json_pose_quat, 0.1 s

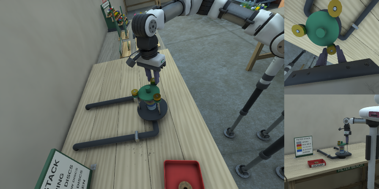R 750 92 178, 0 0 -100, 86 -51 0, 28. Base. Camera 673 526 534, 23 -68 -70, -97 -14 -19
{"arm": {"position": [0.750, 0.092, 0.178], "rotation": [0.000, 0.868, 0.497, -0.001], "gripper": 0.028}, "base": [0.000, 0.000, 0.000]}

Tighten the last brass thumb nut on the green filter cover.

{"arm": {"position": [0.751, 0.094, 0.178], "rotation": [0.001, 0.960, 0.281, 0.003], "gripper": 0.000}}
